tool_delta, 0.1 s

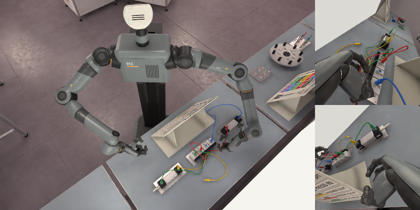R -125 1168 477, 67 27 69, 36 69 -63, 12, tips 17 27 108, 26 66 109, 6 44 75, -13 40 66. L 327 1223 497, -70 59 42, 29 -31 91, 7, tips 18 -29 107, 25 -62 108, 6 -44 70, -13 -41 61. Base. Camera 1314, -3 84 54, 100 4 0

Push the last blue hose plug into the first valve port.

R500500500500500500501t500500500i500500500m500500500r500500500 L503502470500500500500t500500500i500500501m500500500r500500501 B500500500
